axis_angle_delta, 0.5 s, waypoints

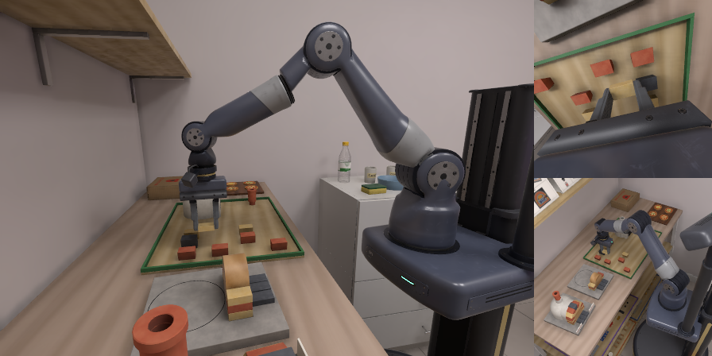R 572 -171 76, 0 0 -100, 100 -8 0, 39. Base. Camera 592 465 335, -27 -94 -22, -96 28 -1

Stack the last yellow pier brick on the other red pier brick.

position: -2.8 11.4 0.1; rotation: -0.12 -0.01 0.99 1.4; gripper: 3.3
base: 0.0 0.0 0.0
